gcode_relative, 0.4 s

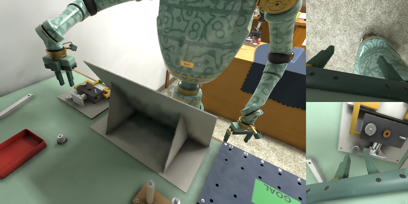R 434 -448 894, 1 0 -100, -33 94 0, 35. L 79 334 587, 0 0 -100, 51 -86 0, 110. Base. Camera 812 156 1277, -72 -34 -61, -45 89 4

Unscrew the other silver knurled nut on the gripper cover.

T1 G91 G1 X-23.2 Y9.3 Z-0.4 A0.0 B0.0 C-44.5 S35.3
